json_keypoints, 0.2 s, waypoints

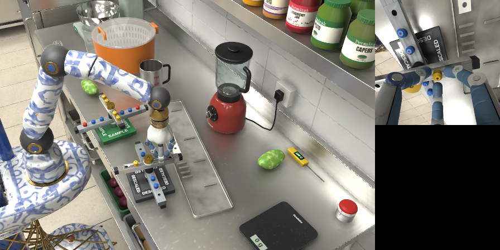R 427 -245 140, 0 -1 -100, 57 -82 1, 24, tips 0 -20 147, 18 11 147, -17 10 147. Base. Camera 27 -1113 1107, 38 65 -65, 87 -49 2
{"arm": {"points": [427.2, -243.3, 259.6, 414.6, -226.3, 139.4, 439.6, -262.7, 139.8], "thumb": [0.0, -20.1, 147.1], "index": [17.7, 10.5, 147.2], "middle": [-16.9, 10.1, 146.7]}, "base": [0.0, 0.0, 0.000]}

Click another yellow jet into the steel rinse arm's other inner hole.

{"arm": {"points": [427.3, -243.3, 267.5, 414.8, -226.5, 147.4, 439.7, -262.6, 147.7], "index": [17.9, 10.5, 147.1], "middle": [-17.1, 10.1, 146.7]}, "base": [0.0, 0.2, 0.000]}
